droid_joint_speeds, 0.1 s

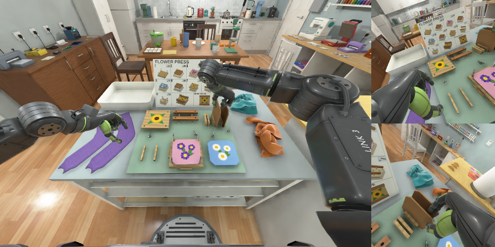R joints 99 20 -99 76 67 -104 128, 595 -166 966, 12 5 -99, 28 -96 -1, 26, tips 15 26 124, 24 67 125, 7 67 125, -10 41 66, -21 39 60. L joints 39 79 -32 131 71 -63 57, 417 252 962, 0 -34 -94, -100 -1 0, 36, tips 15 -12 124, 16 -82 125, 6 -43 74, -10 -40 66, -21 -39 60. Torso joints 372. Base. Head 0 46. Camera 104 2 1342, 69 0 -72, 0 -100 0

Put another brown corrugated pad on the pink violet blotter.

[-0.10, -0.48, 0.00, -1.10, 0.00, -0.12, 0.03, 0.76, 0.001, -0.051, 0.008, 0.000, 0.025, 0.010, -0.010, 0.034, 0.010, 0.000, -0.010, 0.006, 0.000, -0.010, 0.010, 0.00, 0.00, 0.00, 0.00, 0.00, 0.00, 0.00, 0.62, 0.000, 0.000, 0.000, 0.000, 0.000, 0.000, 0.000, 0.000, 0.000, 0.000, 0.000, 0.000, 0.000, 0.000, 0.000, 0.000, 0.000, 0.000, 0.00, 0.00, 0.00]
